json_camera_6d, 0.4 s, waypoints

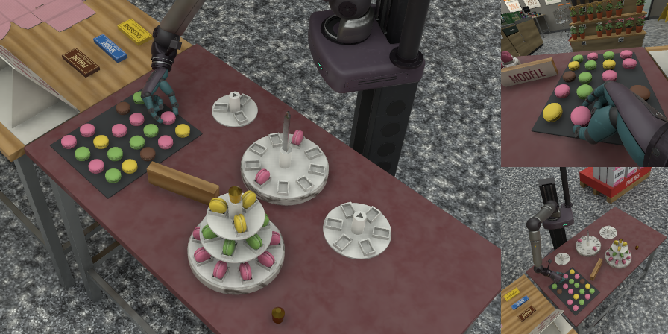R -243 -150 2005, 42 89 17, -79 45 -41, 24, tips 15 19 124, 15 73 126, 6 43 74, -10 40 66, -22 39 59. Base. Camera 1439, 1 -66 -75
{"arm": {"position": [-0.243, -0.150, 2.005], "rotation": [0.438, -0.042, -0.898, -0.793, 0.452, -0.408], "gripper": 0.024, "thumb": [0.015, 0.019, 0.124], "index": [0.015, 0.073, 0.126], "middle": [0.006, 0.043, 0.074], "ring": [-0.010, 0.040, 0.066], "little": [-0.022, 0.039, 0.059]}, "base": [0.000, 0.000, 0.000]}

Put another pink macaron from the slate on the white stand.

{"arm": {"position": [-0.247, -0.184, 1.949], "rotation": [0.439, -0.042, -0.898, -0.793, 0.452, -0.408], "gripper": 0.009, "thumb": [0.016, 0.033, 0.122], "index": [0.016, 0.060, 0.123], "middle": [0.006, 0.043, 0.070], "ring": [-0.010, 0.040, 0.061], "little": [-0.021, 0.040, 0.056]}, "base": [0.001, 0.000, 0.000]}
